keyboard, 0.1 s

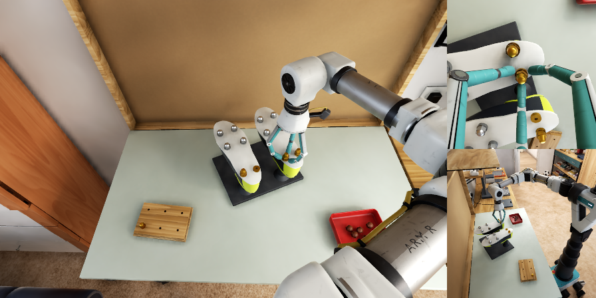R 147 671 486, 0 100 0, -44 0 -90, 25, tips 0 -19 199, 16 10 200, -16 9 199. Camera 852, -6 79 61, 100 7 0

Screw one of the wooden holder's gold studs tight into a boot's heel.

> f1 q12
